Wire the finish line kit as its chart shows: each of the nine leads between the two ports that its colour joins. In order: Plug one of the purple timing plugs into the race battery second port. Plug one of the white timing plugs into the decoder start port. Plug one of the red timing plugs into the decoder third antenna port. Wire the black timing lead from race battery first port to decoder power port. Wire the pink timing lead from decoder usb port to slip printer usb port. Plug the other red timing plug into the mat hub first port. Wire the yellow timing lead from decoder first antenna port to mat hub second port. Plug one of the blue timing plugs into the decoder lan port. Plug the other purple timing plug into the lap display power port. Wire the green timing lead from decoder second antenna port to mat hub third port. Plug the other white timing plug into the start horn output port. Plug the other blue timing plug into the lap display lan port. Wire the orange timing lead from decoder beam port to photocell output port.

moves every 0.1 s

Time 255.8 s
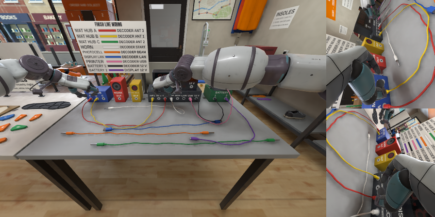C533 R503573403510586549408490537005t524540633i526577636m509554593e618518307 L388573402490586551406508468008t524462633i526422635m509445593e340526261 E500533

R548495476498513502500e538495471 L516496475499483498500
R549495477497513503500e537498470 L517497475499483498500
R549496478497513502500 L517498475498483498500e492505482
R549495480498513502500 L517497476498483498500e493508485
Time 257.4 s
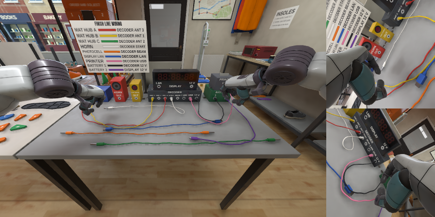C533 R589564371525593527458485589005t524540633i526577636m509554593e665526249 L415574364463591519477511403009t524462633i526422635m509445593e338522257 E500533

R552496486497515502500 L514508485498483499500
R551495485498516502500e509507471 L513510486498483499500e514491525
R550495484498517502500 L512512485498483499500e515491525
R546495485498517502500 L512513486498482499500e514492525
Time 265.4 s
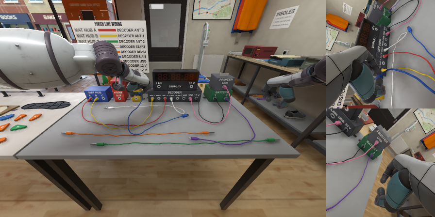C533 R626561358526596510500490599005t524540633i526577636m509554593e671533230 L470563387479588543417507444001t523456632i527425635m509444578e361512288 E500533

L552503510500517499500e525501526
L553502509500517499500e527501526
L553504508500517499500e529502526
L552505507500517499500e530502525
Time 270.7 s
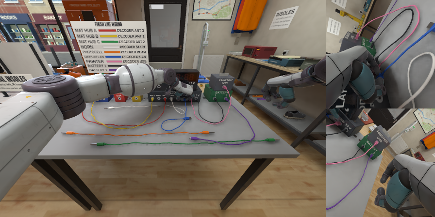C533 R626561358526596510500489599005t524540633i526577636m509554593e671533230 L537590421508587548400509500001t525456632i527425635m509444578e420538327 E500533

L499502507
L499502508
hold
Lt501487494i502513494
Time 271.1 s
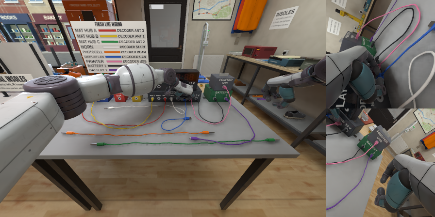C533 R626561358526596510500489599005t524540633i526577636m509554593e671533230 L537590422508587548400509500001t525456632i527425635m509444578e421538327 E500533

Lt500496498i501505498
L499502505t500501500i500499500
L499502504
L499502502t500501500i500499500
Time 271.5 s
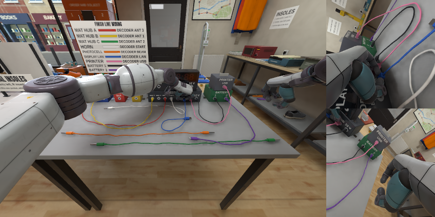C533 R626561358526596510500490599005t524540633i526577636m509554593e670533230 L537590422508587548400509500003t525458632i527424635m509444578e421538326 E500533

L500501500t500501500i500499500
L500501498499500500500t500502500i500498500
L501503492495500498500t500502500i500498500
L501505487490500496500i500498500e498505500
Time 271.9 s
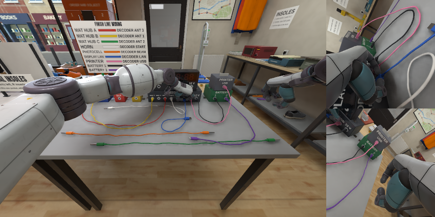C533 R626561358526596510500489599005t524540633i526577636m509554593e670533230 L537591420510589544401511500006t525459632i526422635m509444578e420539326 E500533

L501506488487500495500
L501503493487500496500m500501504
L500502496492500497500t499501501m500502508
L500500499497500499500i500501500m500502509
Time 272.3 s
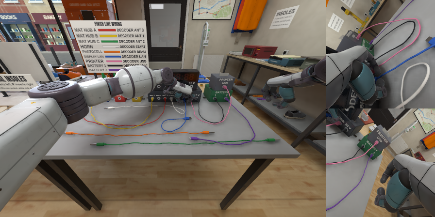C533 R626562358526596510500490599005t524540633i526577636m509554593e670533230 L537593416515594531401516498007t525460633i526421635m509446584e421542326 E500533

Lm500500508
Lt500501500m500499506
Lt500499500i500501500m500499505
Lt500495500i500504500
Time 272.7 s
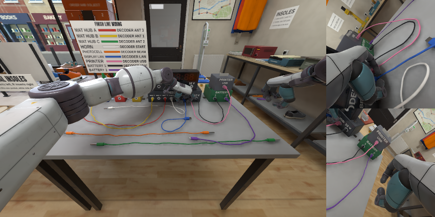C533 R626561358526596510500489599005t524540633i526577636m509554593e670533230 L537593416514594531401516497006t524460633i527423635m509446592e421542326 E500533

L501501500i500505500
Li501505500
Lt500497500i501505500
L500499501i501505500
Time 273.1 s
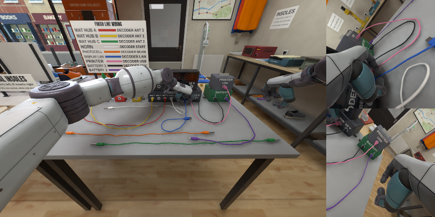C533 R626561358526596510500490599005t524540633i526577636m509554593e670533230 L538593416514594531401516497000t524455633i527429635m509446593e422543326 E500533

Lt500497500i500505500
L500500502t499500500i500505500
L500500503t500497498i500503498m500500499
L500500505t501489495i502509495m500500496
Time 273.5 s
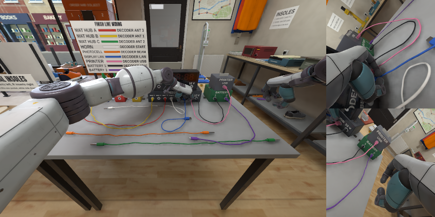C533 R626561358526596510500489599005t524540633i526577636m509554593e671533230 L538593417514594531401516498000t525455633i528433635m509446593e422543327 E500533

L500500506500499500500t502482491i503514491
L499501507t502482491i503516491m500500496
L499500508m500500496
L499500509m500500496
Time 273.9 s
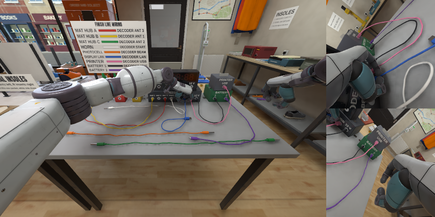C533 R626561358526596510500489599005t524540633i526577636m509554593e671533230 L538592418514594531401516497000t526453633i529433634m509445587e423543327 E500533

L499501509m500500496
L499502510m500500496
L500501509
L498500509m500500496
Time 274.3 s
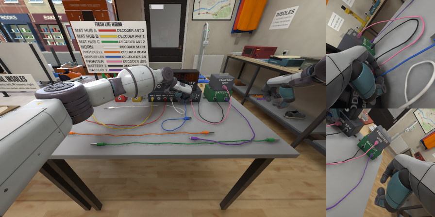C533 R626561358526596510500489599005t524540633i526577636m509554593e671533230 L538593420514594531401516497000t526454633i529434635m509445582e424544328 E500533

hold
L498501509
Lm500499498
L498501506
L498501503
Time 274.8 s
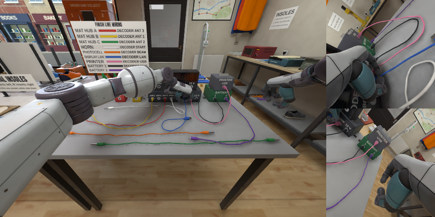C533 R626561358526596510500489599005t524540633i526577636m509554593e671533230 L538593420514594531401516497000t527453633i529433635m509444579e424544328 E500533

hold
hold
hold
L499500503i502515491
L499500501t499488494i501510494m500501503
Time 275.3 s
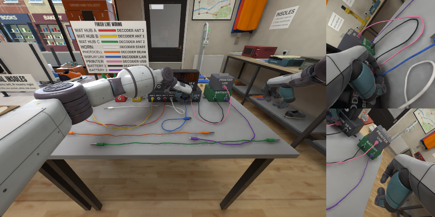C533 R626561358526596510500489599005t524540633i526577636m509554593e670533230 L538593419514594531401516497000t526453633i529433635m509444578e424543327 E500533

Lt499498498i500500498m500501507
L499499501t498504500i498493500m500501512
L499495500t498505501i499492501m499500511
L499489499500500500500t498503501i499496501e498490500
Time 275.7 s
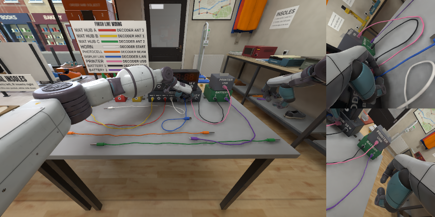C533 R626562358526596510500490599005t524540633i526577636m509554593e670533230 L538592419514594531401516497000t525456633i527427635m509446590e423543327 E500533

L500483499502499501500t498505501i499496501
L501478499505497503500t499506501i500497500m500500501
L501477498508495504500t500504500
L501477496511494505500t501501500
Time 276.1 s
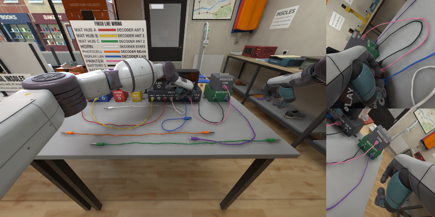C533 R626561358526596510500490599005t524540633i526577636m509554593e670533230 L537583419509592538401513494007t524462634i527423635m508446593e421534326 E500533

L500479494513493506500e492457494
L499480493512493506500e495455493
L499487495508496504500
L500495498
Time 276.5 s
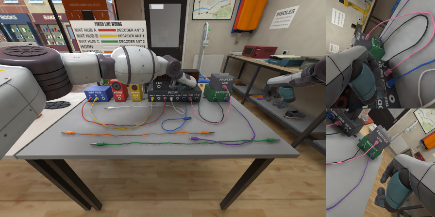C533 R626561358526596510500489599005t524540633i526577636m509554593e670533230 L537575417499585552401507487007t524461634i527423635m508446593e419519324 E500533

L500501500
hold
L500500498
L500498489
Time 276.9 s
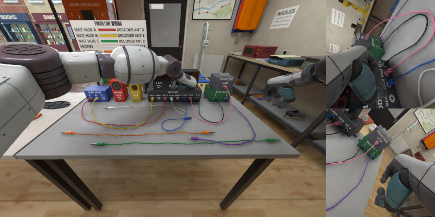C533 R626561358526596510500490599005t524540633i526577636m509554593e670533230 L537575416499585553401507487007t524461634i527423635m508446593e419518324 E500533

L499496479500499500500
L498495470500494499500e488478492
L498495465499489499500
L499495462498485499500
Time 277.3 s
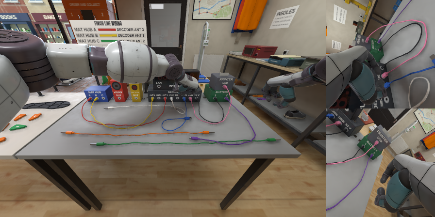C533 R626561358526596510500490599005t524540633i526577636m509554593e671533230 L536573405495585552403508479007t524461634i527423635m508446593e414510321 E500533

L499496462498483498500
L498497463498481498500e498485495
L498497464498481498500
L499497463498482498500
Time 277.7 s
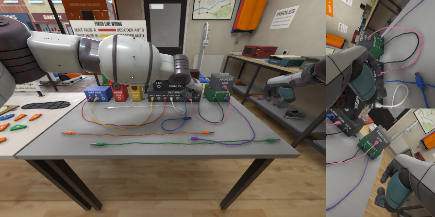C533 R626561358526596510500489599005t524540633i526577636m509554593e671533230 L535572389485587547412510454007t524461634i527423635m508446593e412505319 E500533

L499498463498482499500
L499498463498481499500e510487499
L498499464498481499500e516487500
L498500464498481499500e515487500
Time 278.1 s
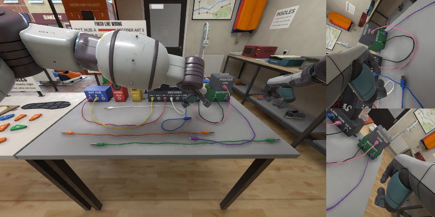C533 R626561358526596510500490599005t524540633i526577636m509554593e670533230 L534571373476588540427512432007t524461634i527423635m508446593e415501318 E500533

L498502465498481499500e519491502
L498504466498481499500e521491502
L499506468498482499500e523494503
L499507469498482500500e525494503
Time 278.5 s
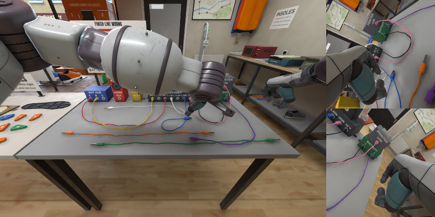C533 R626561358526596510500490599005t524540633i526577636m509554593e670533230 L532573359470590531448512415007t524461634i527423635m508446593e422498319 E500533

L499509471497481500500e525496504
L499511472497481499500
L499513474497481499500
L498515476498481499500
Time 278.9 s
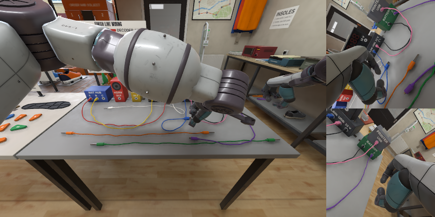C533 R626561358526596510500490599005t524540633i526577636m509554593e670533230 L532577347466592520473511404007t524461634i527423635m508446593e432499321 E500533

L498516477498483500500e525507505
L499516480498488500500e519506504
L500515484498494501500
L500510491
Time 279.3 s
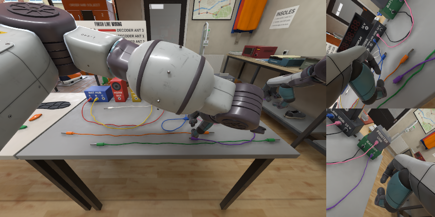C533 R626562358526596510500489599005t524540633i526577636m509554593e670533230 L531583338464593512491510401007t524461634i527423635m508446593e439502323 E500533

hold
L500500500
hold
R500500500 L501500500
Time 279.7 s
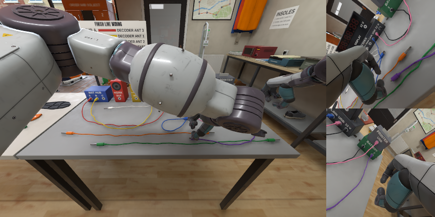C533 R626562358526596510500490599005t524540633i526577636m509554593e671533230 L531584337464592512491509401007t524461634i527423635m508446593e439502323 E500533

L506505500
L511511499
L513518499
L511523500
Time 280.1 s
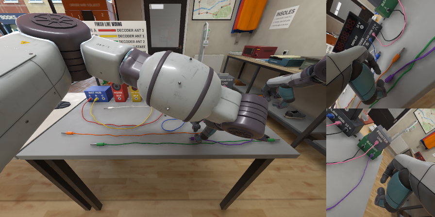C533 R626562358526596510500490599005t524540633i526577636m509554593e670533230 L535590337463592511491508401007t524461634i527423635m508446593e444505324 E500533

L507522500500500499500e509513504
L503517500e506508502
L501510502e502504501
L500504504
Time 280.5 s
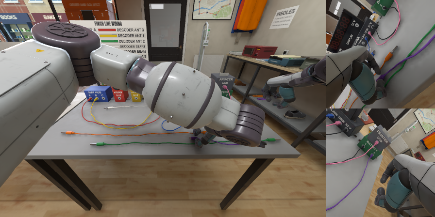C533 R626561358526596510500489599005t524540633i526577636m509554593e671533230 L536596338464593511491509401007t524461634i527423635m508446593e447509325 E500533

L500503503501500500500
L500506501502500500500
L500507500501500500500
L500506500499500500500
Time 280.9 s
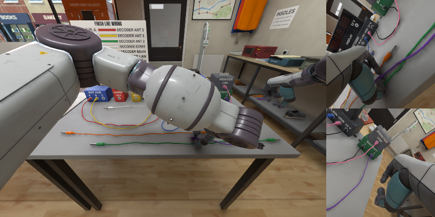C533 R626561358526596510500489599005t524540633i526577636m509554593e670533230 L537597338464592512491510401007t524461633i527423635m508446593e447510325 E500533

L500504500498500500500
hold
hold
Lt501499501i500502500
Lt501495501i500505500
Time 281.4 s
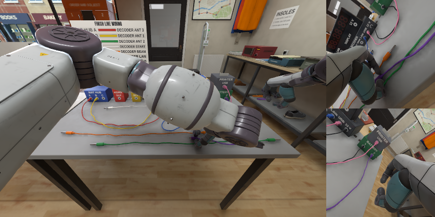C533 R626561358526596510500489599005t524540633i526577636m509554593e671533230 L537598338464593511491508401006t523461633i527423635m508446593e447511326 E500533

hold
Lt501496500i501505500
Lt501497500i501505500
Lt501498499i500503499m500500499
